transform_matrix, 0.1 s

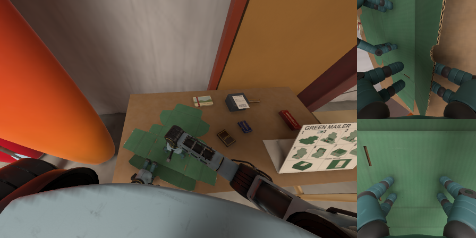R 329 68 16, 0 0 -100, 19 98 0, 82, tips 18 -48 131, 19 49 131, -19 49 131, -19 -48 131. L 217 166 35, 66 -13 -74, -73 14 -67, 39, tips 19 27 112, 19 -28 112, -19 -28 112, -19 27 111. Base. Head 10 57. Camera 116 14 701, 54 9 -84, 17 -98 0
right matrix: -0.982 0.187 0.004 0.329 0.187 0.982 -0.001 0.068 -0.004 0.000 -1.000 0.016; gripper: 0.082; thumb: 0.018 -0.048 0.131; index: 0.019 0.049 0.131; middle: -0.019 0.049 0.131; ring: -0.019 -0.048 0.131
left matrix: -0.187 -0.729 0.658 0.217 -0.982 0.138 -0.127 0.166 0.002 -0.670 -0.742 0.035; gripper: 0.039; thumb: 0.019 0.027 0.112; index: 0.019 -0.028 0.112; middle: -0.019 -0.028 0.112; ring: -0.019 0.027 0.111
base: 0.000 0.000 0.000
head: 0.174 0.996

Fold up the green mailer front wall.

right matrix: -0.982 0.187 -0.004 0.330 0.187 0.982 -0.003 0.064 0.003 -0.004 -1.000 0.006; gripper: 0.078; thumb: 0.018 -0.047 0.131; index: 0.019 0.047 0.131; middle: -0.019 0.047 0.131; ring: -0.019 -0.047 0.132
left matrix: -0.195 -0.746 0.637 0.225 -0.981 0.146 -0.130 0.175 0.004 -0.650 -0.760 0.043; thumb: 0.019 0.027 0.113; index: 0.019 -0.027 0.111; middle: -0.019 -0.027 0.111; ring: -0.019 0.025 0.110
